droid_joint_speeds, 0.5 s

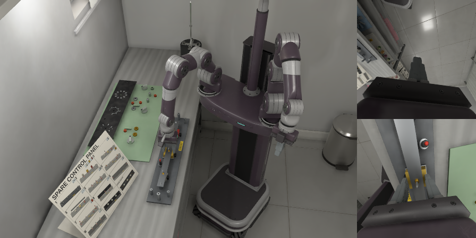R joints 3 31 34 103 0 13 148, 392 -204 881, -1 0 -100, 49 -87 0, 44. L joints 38 -13 13 129 12 42 -47, 289 331 1143, 21 0 -98, 0 100 0, 0. Torso joints 766. Base. Camera 1307 664 2309, -55 -47 -69, -63 78 -3

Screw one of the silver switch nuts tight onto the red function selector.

[0.57, -0.16, 0.04, 0.20, -0.07, -0.07, -1.07, 0.63, 0.00, 0.00, 0.00, 0.00, 0.00, 0.00, 0.00, 1.00, 0.000, 0.000, 0.000, 0.000]
